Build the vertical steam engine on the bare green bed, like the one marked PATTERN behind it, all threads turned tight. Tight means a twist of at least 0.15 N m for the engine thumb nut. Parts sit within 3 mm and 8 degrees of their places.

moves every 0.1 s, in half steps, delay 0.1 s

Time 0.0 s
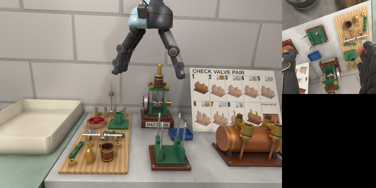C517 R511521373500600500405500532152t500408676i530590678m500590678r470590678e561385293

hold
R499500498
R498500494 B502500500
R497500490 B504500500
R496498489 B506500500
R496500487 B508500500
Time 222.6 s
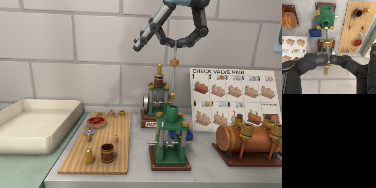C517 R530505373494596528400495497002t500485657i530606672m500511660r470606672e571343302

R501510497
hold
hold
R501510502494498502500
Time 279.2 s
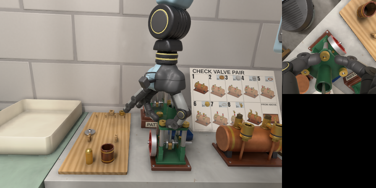C517 R520560363500600500428500569028t500471660i530624658m500522660r470625656e540378339

R549500495
R553498533t500501500
R523500551
R482502542m500493497
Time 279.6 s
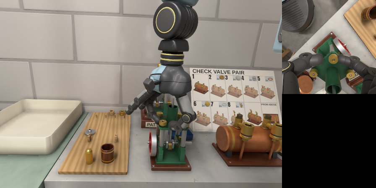C517 R527559364500600500428500569027t500475658i530624658m500526661r470625656e545378342

R451500505m500498499
R449498466
R477498447
R514498458t500506497
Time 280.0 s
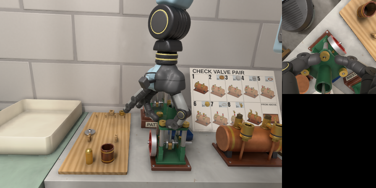C517 R520559363500600500428500569028t500471660i530624657m500522660r470625656e540378339

R549502495t500504498
R553500533t500501499
R523500551
R482500542m500493498
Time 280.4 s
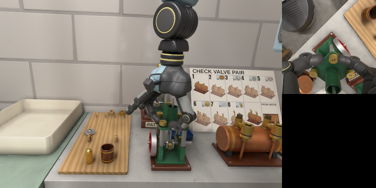C517 R527560364500600500428500569027t500476657i530624658m500526661r470625656e545378342

R451500505
R449500466m500499500
R477498447t500502500
R513498456t500506499m500501500
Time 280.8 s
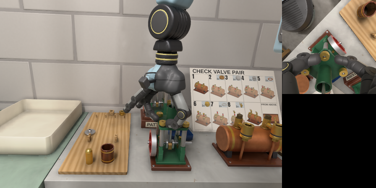C517 R520560363500600500428500569028t500471659i530624657m500522660r470625656e540378339

R549500495
R553500535t500501500
R523500553m500496499
R482502542m500493498
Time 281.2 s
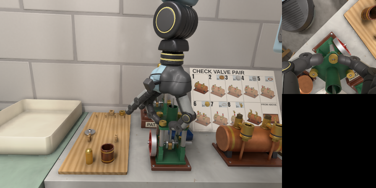C517 R527560364500600500428500569028t500475658i530624657m500526661r470625656e545378342

R451500503m500497499
R449500464m500499500
R477498449
R514498458t500506498
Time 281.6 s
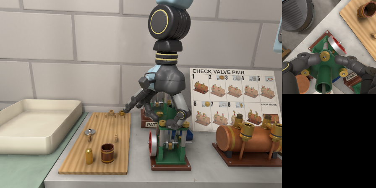C517 R520560363500600500428500569028t500471660i530624657m500522660r470625656e540378339

R549500495
R553500533t500501499
R523500551
R482500543m500493497
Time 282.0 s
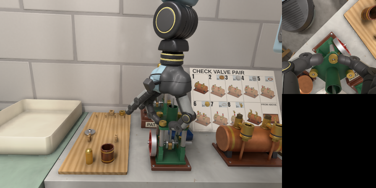C517 R527560364500600500428500569027t500475658i530624657m500526662r470625656e545378342

R451498505
R449500464m500500499
R477500447t500502500
R514500458t500506499m500501501
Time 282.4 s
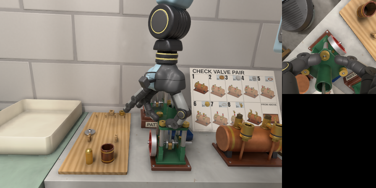C517 R520559363500600500428500569028t500471659i530624657m500522659r470625656e540378339

R549500495
R553500529t500501500
R520500529m500496499
R480502509m500492497
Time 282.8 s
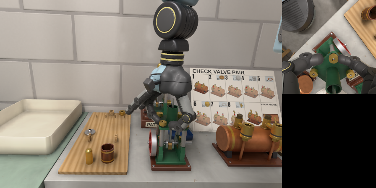C517 R527560364500600500428500569029t500476658i530624657m500528662r470625656e544378341

R469498495m500494498
Rm500497499
Rm500501500
hold
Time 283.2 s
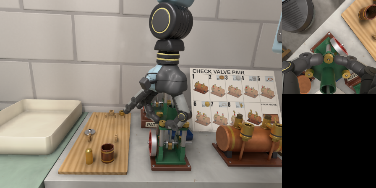C517 R523559363500600500428500569022t500475658i530624657m500521660r470625656e542378340

R499500504
R501500523
R503500535
R484500509
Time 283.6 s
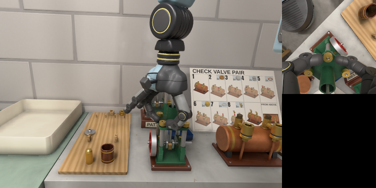C517 R524560366500600500428500569025t500474659i530624657m500523660r470625656e544379342

R463500470
R479500448t500503499
R513500456t500506497
R549500497
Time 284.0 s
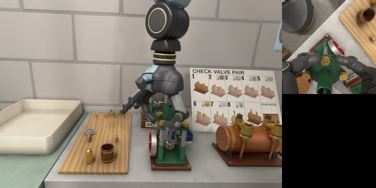C517 R520560361500600500428500569026t500474659i530624657m500523660r470625656e540378338

R553498535t500501500
R521500552m500495499
R479502540m500492498
R449500504m500497499
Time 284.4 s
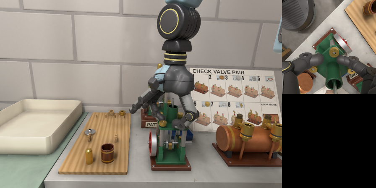C517 R527560367500600500428500569025t500476658i530624657m500524661r470625656e545379342

R449498466m500499500
R478498446t500502499m500501500
R514500458
R547500495t500503498
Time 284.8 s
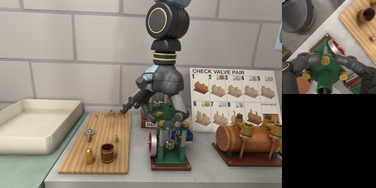C517 R521560361500600500428500569025t500474659i530624657m500522660r470625656e540378338

R553498535t500501500
R523500551m500496499
R482502542m500493497
R449500504m500497499
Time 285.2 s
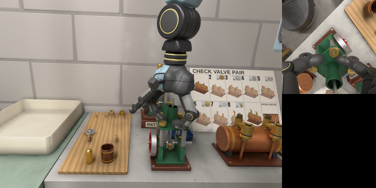C517 R527560367500600500428500569025t500475658i530624657m500524661r470625656e545379342

R449498464m500499500
R478498446t500502499
R514500458t500506497
R547502495
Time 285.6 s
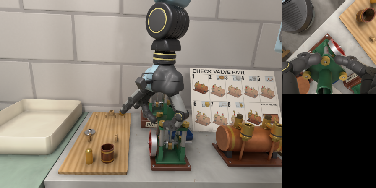C517 R521560361500600500428500569025t500474659i530624657m500522660r470625656e540378338

R553500535t500501500
R523500551
R482500542m500493497
R451498503m500498499
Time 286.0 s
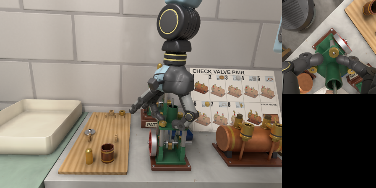C517 R527560367500600500428500569025t500475658i530624657m500523661r470625656e545379342

R449498466
R479498448
R514500458t500505498
R547502495
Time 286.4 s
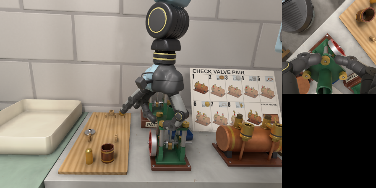C517 R521559361500600500428500569025t500474659i530624657m500522660r470625656e540377338

R553500533
R523500551
R482502542m500493498
R451500505m500498499
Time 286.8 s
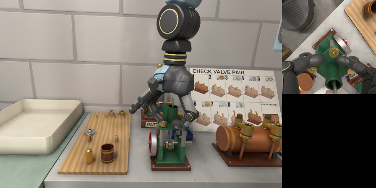C517 R527560367500600500428500569025t500475658i530624657m500523660r470625656e545379342

R449500466
R478498446t500502500
R514500458t500505499
R547500495
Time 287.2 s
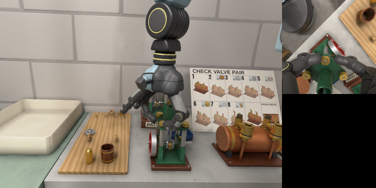C517 R521560361500600500428500569025t500474658i530624657m500522660r470625656e540378338

R553498535
R523500551m500496499
R482502542m500493498
R451500503m500498500
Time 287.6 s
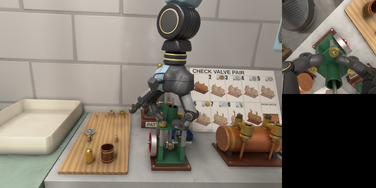C517 R527560367500600500428500569025t500476658i530624657m500523660r470625656e545379342

R449498466
R478498446
R511500455
R544502494
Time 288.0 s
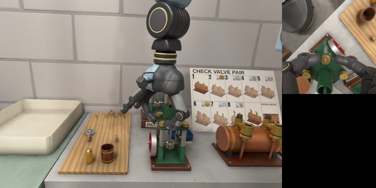C517 R521559361500600500428500569025t500474658i530624657m500522660r470625656e540377338

R552500532
R522500531
R483502507498496501500m500493497
R469500495500472500500m500495498
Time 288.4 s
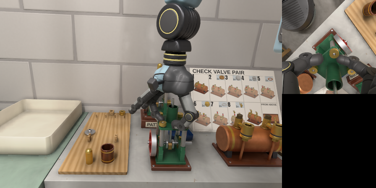C517 R527560364500600500428500569026t500475658i530624657m500524661r470625656e544378341

R484498497502446499500
R500498500500430500500m500499500
R504500501500432500500m500501501
R502500499500458500500
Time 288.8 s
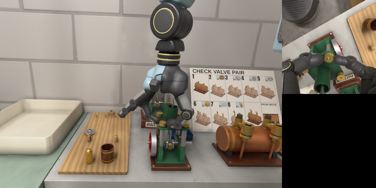C517 R523559364500600500407500536022t500476658i530624657m500521660r470625656e546378342

R500500500500484500500m500501501
Rm500501500
hold
Rt500502500m500498500
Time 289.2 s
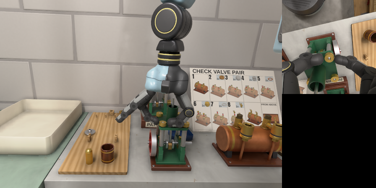C517 R523560364500600500403500524023t500476658i530624657m500522660r470625656e547378343

R499500498t500505500m500495500
R499500496500502500500m500495500
Rt500504500m500500499
R499500498500504500500t500502498i500499501m500494497r500498502
